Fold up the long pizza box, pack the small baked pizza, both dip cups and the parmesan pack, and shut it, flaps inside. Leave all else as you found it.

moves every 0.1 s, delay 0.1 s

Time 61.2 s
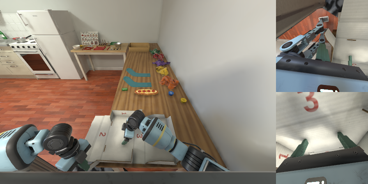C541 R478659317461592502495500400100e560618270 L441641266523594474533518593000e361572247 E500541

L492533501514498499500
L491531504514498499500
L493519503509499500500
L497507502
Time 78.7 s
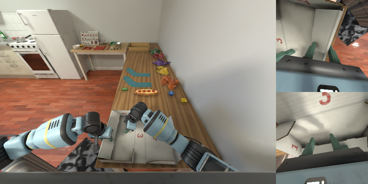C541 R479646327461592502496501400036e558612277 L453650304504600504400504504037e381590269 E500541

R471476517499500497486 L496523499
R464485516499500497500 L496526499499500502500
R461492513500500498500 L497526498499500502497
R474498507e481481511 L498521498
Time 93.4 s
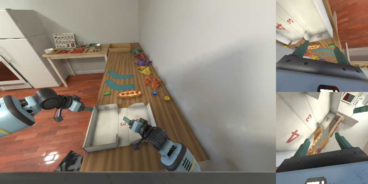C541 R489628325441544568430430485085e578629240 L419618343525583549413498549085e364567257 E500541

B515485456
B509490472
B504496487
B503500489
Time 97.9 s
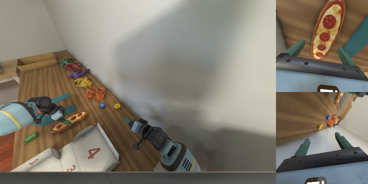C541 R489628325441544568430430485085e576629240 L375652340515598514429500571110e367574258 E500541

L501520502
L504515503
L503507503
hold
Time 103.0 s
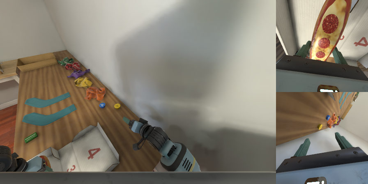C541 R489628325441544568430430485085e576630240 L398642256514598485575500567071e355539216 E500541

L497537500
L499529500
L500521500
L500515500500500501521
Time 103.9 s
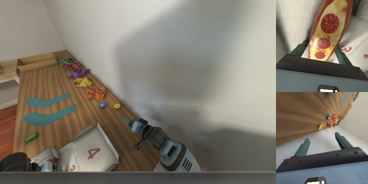C541 R489628325441544568430430485085e576630240 L397660256513598484574501567092e354551224 E500541

L500487500
L500474500
L500465500
L500475500
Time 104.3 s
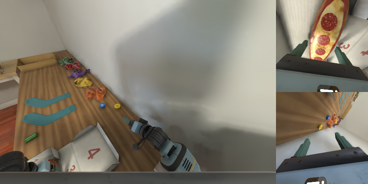C541 R489628325441544568430430485085e576629240 L397652256513598485574500567092e354544220 E500541

hold
hold
hold
L500476500
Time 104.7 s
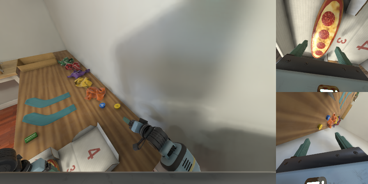C541 R489628325441544568430430485085e576629240 L397647256514598484574500567092e354542219 E500541

L501457504e503477479
L506467526503500502500e500500496
L512489550506501504500
L514500563507502505500
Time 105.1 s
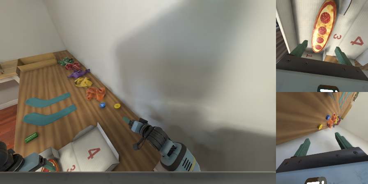C541 R489628326441544568430430485085e576630241 L398635261512598487574500567092e355538216 E500541

L514501565507501506500
L514500564508501506500
L515499564508501506500
L515500563508501506500
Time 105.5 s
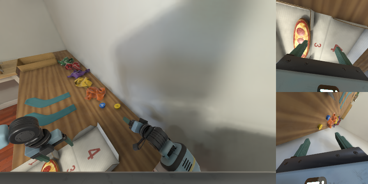C541 R489628325441544568430430485085e576630240 L405635291503600498576499565092e356560238 E500541

L514500563508502506500e518529546
L514500564508502506500e522524546
L514499564508501506497e526521546
L514499563508501506497e528517544
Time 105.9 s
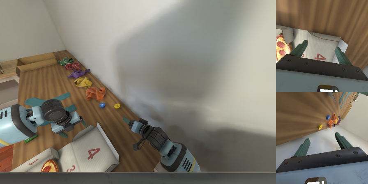C541 R489628325441544568430430485085e576630240 L410636315495600508578498563092e363570253 E500541

L514501563508502506500
L514500563508502507500
L514500563508501507500
L514504562507501506500
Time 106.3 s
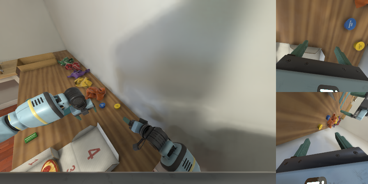C541 R489628325441544568430430485085e576630240 L417635342487597519579499561089e376576272 E500541

L513508561507502506500
L512514559508502506500
L511519554507501506500
L507514534505501504500
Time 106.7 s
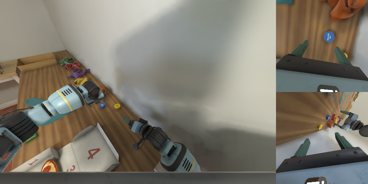C541 R489628325441544568430430485085e576630240 L423639369479593529580500560089e395579287 E500541

hold
L498501501
hold
L499503500
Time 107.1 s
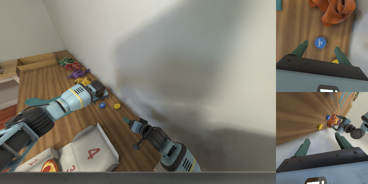C541 R489628325441544568430430485085e576630240 L425642378476591533581500559089e404580292 E500541

L497516501
L495531501
L496536500
L498529501500500500467
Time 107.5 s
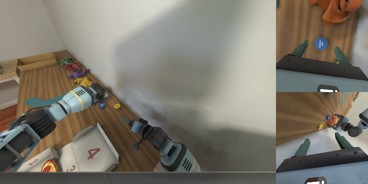C541 R489628325441544568430430485085e576630240 L424649378476591533581500559089e405583291 E500541

L497521504
L494515508
L496508507
hold
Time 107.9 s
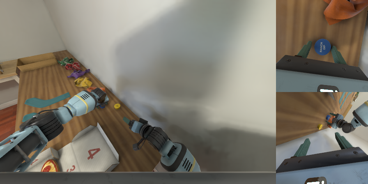C541 R489628325441544568430430485085e576630240 L422660380476592532581500559056e412586292 E500541

hold
L499499500
hold
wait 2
L500501500500500500497
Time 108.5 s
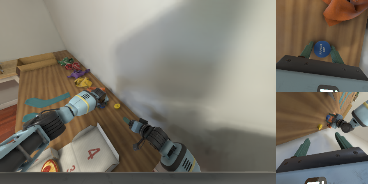C541 R489628325441544568430430485085e576630240 L422660380476591533581500559056e412586292 E500541

hold
L500501500500500500497
hold
L500500500500500500497
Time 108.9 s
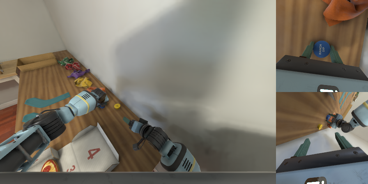C541 R489628325441544568430430485085e576630240 L421660380476591533581500559051e412586292 E500541

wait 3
L500496500
L500489500
L500478500
L500468498
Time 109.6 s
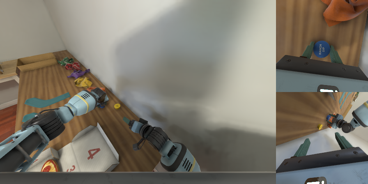C541 R489628325441544568430430485085e576630240 L421657380476591533581500559050e409584292 E500541

L495459490500497500500e473482496
L491455481499495499500
L486461472499493498500
L483472465498490498500
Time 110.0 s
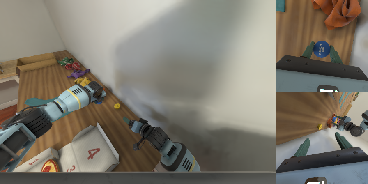C541 R489628325441544568430430485085e576629240 L420641376475592532578500562050e400579290 E500541

L479486457498488498500
L477495451498487498500
L475501447498486498500
L475502447498485498500
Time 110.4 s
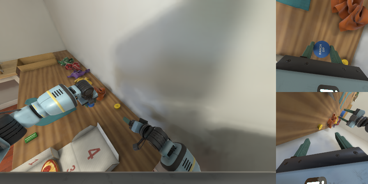C541 R489628325441544568430430485085e576629240 L410633356473593525565499576050e380577276 E500541

L475502447498485499500
L475501447498485499500
L475501447498485499500
L474502447499485499500
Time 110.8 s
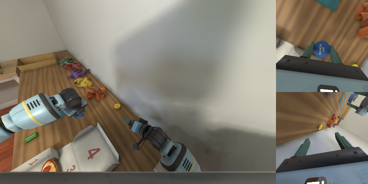C541 R489628325441544568430430485085e576629240 L400633336470594518550499587050e371575265 E500541

L474502447499485500500
L475501447499486500500
L476501447499486500500
L476501448499485501500
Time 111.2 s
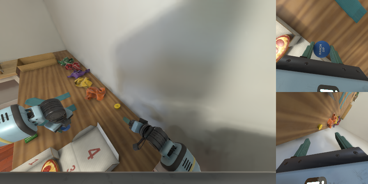C541 R489628325441544568430430485085e576629240 L389633313467594511530499595050e360568248 E500541

L475501448499485501500
L475500448499486501500
L475500448499486501500
L476501449499486502500
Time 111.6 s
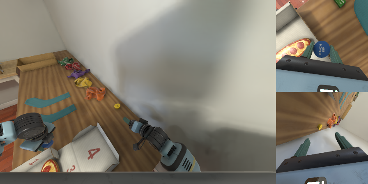C541 R489628325441544568430430485085e576630240 L377633288464593502506500600050e354551228 E500541

L476502449500486502500e501468469
L477505452500487502500
L480516458500488502500
L485526467499491502500
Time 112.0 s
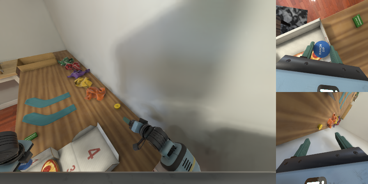C541 R489628325441544568430430485085e576629240 L368634269461592495488500599050e354541218 E500541

L491519482500495501500
hold
L500500499
hold
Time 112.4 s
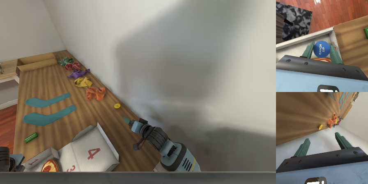C541 R489628325441544568430430485085e576629240 L364642259460591492479500598050e355539216 E500541

L500503500
L500517501
L501531502
L501534501
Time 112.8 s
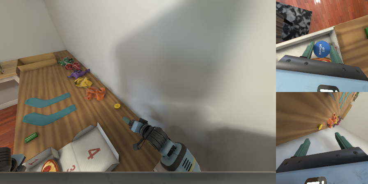C541 R489628325441544568430430485085e576629240 L364645260460591492479500598050e354541218 E500541

L500529500
L500521500
L501515500500500500513
hold
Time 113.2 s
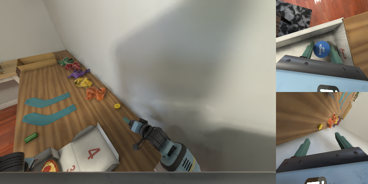C541 R489628325441544568430430485085e576630240 L364657260460591492479500598050e354550224 E500541

L500502500
hold
L499500500
L499495500
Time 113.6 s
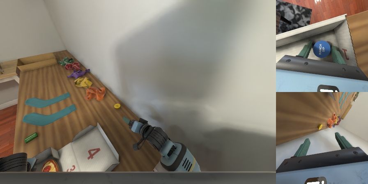C541 R489628325441544568430430485085e576630240 L364659260460591491479500598063e354551224 E500541

L499487500
L500473500
L500465500
L500475500
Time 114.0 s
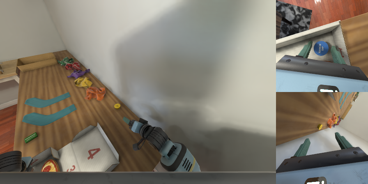C541 R489628325441544568430430485085e576629240 L364649260460591492479500598063e354544220 E500541

hold
hold
hold
L500478500
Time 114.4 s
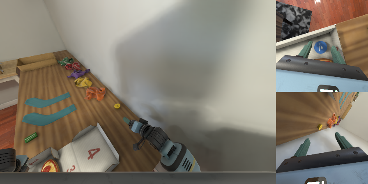C541 R489628325441544568430430485085e576630240 L364647260460591492479500598063e354543219 E500541

L497459503501499499506
L484468520504493495500e503483483
L468490539508487491505
L460500550510483488500
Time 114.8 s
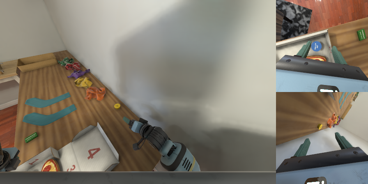C541 R489628326441544568430430485085e575630241 L359635266465594493472497596074e355536215 E500541

L459501551510482487506
L460499550509482487500
L461500549508483488505
L464504546507484489500
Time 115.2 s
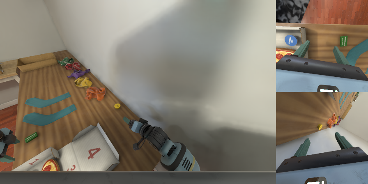C541 R489628326441544568430430485085e576629241 L342636288485599499447492584085e354542219 E500541

L466508542506485489500
L471511535504487491500
L476513528503490493500
L480514524502491494500
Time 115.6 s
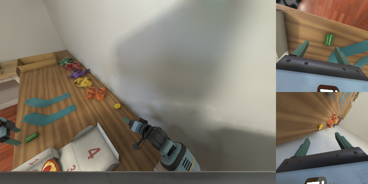C541 R489628326441544568430430485085e576629240 L329639305500600505429496571085e355555233 E500541

L482514522502492494500
L489510514501495496500
L496505504
hold
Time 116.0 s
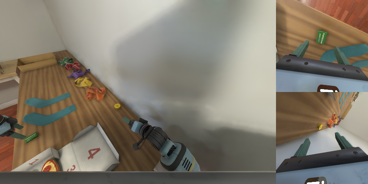C541 R489628326441544568430430485085e576629240 L323644312508599508423501564085e360566247 E500541

L500500499
hold
hold
L503517498
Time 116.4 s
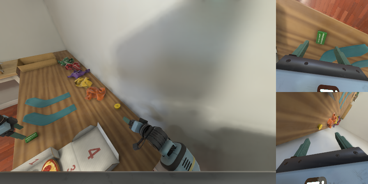C541 R489628326441544568430430485085e576629240 L323644312507599508423500564085e359566247 E500541

L507533496
L506536497500501500500
L501529500500501500460
L501521502500500500500e507510511
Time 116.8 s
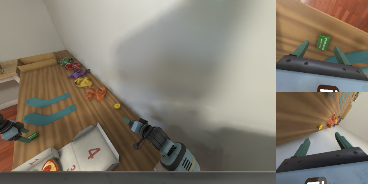C541 R489628326441544568430430485085e576630240 L325656311507599508423500564085e361571248 E500541

L502514502
L501506501
hold
hold
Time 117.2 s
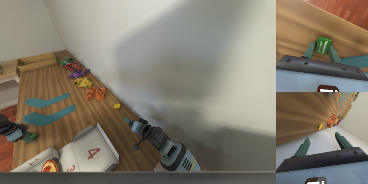C541 R489628326441544568430430485085e576630240 L325661312507599508423500564045e363574251 E500541

hold
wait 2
L500501500500500500497
L500502500
hold
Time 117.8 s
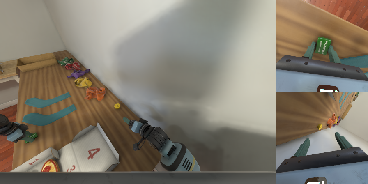C541 R489628326441544568430430485085e576630240 L325661311507599508423501564043e363574252 E500541

L499502501500500501497
hold
L499502501501500500497
hold
